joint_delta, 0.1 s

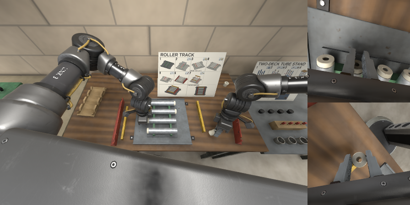R joints 96 38 -125 120 -65 6 97, 360 -288 84, -29 -3 -96, -91 33 27, 31. L joints 85 13 -116 121 -69 -18 116, 367 114 49, 0 0 -100, 98 17 0, 16. Torso joints 819. Base. Head 10 57. Camera 119 12 661, 53 10 -84, 18 -98 0

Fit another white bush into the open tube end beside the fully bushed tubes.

R488529525497548506428469 L500501500500500500499500 B500500500
